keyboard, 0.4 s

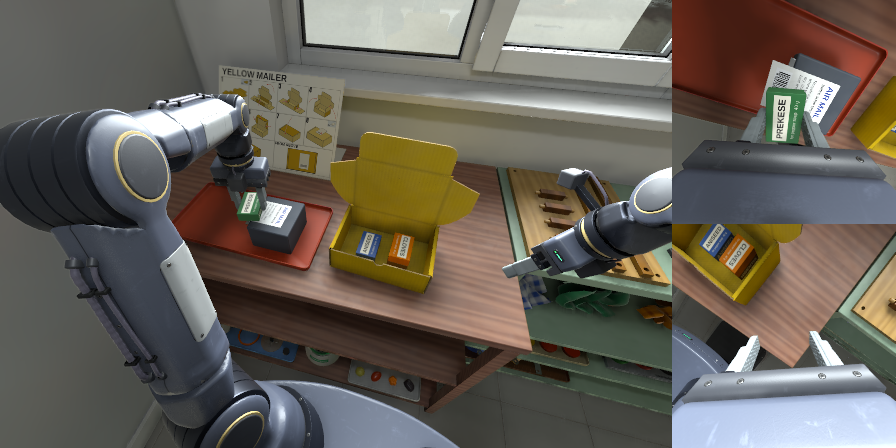R 341 419 286, -15 94 31, 90 0 44, 72. L -203 470 489, -1 100 0, 100 1 -4, 48. Base. Head 18 48. Camera 598, 0 74 67, 100 0 0

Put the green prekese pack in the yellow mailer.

L> d108 s14 e6 x3
